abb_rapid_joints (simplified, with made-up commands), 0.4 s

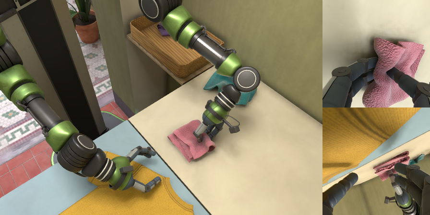R joints 11 -16 93 37 -32 -146, 478 -148 45, 41 74 -54, -73 61 29, 60, tips 0 -39 146, 12 38 147, -12 38 147. L joints -8 27 49 49 -93 69, 560 44 30, -8 -19 -98, -39 -90 20, 9, tips 0 23 144, 12 -3 146, -12 -4 147. Torso joints 745. Base. Camera 683 -412 776, -33 51 -79, 84 54 0
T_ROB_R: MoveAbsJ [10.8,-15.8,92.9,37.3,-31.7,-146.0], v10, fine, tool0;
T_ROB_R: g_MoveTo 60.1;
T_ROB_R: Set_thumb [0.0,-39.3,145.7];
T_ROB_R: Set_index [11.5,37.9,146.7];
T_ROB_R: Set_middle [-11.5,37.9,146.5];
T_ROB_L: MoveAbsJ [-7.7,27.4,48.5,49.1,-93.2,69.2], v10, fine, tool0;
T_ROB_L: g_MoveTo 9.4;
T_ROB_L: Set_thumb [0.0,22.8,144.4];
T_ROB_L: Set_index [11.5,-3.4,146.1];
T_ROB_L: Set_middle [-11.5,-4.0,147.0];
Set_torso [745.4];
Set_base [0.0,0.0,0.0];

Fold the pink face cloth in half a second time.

T_ROB_R: MoveAbsJ [10.9,-15.8,92.9,37.3,-31.6,-146.0], v10, fine, tool0;
T_ROB_R: g_MoveTo 60.7;
T_ROB_R: Set_thumb [0.0,-39.6,145.7];
T_ROB_R: Set_index [11.5,38.3,146.8];
T_ROB_R: Set_middle [-11.5,38.4,146.6];
T_ROB_L: MoveAbsJ [-12.4,21.4,72.2,44.7,-99.8,85.6], v300, fine, tool0;
T_ROB_L: g_MoveTo 0.6;
T_ROB_L: Set_thumb [0.0,10.1,140.3];
T_ROB_L: Set_index [11.5,5.4,142.2];
T_ROB_L: Set_middle [-11.5,6.6,142.4];
Set_base [0.1,-0.1,0.0];
